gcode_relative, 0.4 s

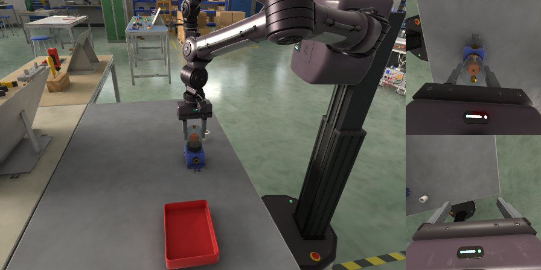R 554 -269 1124, 0 0 -100, 0 -100 0, 110. L 531 189 968, 0 0 -100, 98 21 0, 50. Camera 523 923 1400, -3 -86 -51, -100 2 2

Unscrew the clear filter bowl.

T2 G91 G1 X0.0 Y0.1 Z0.0 A0.0 B0.0 C49.4 S40.6
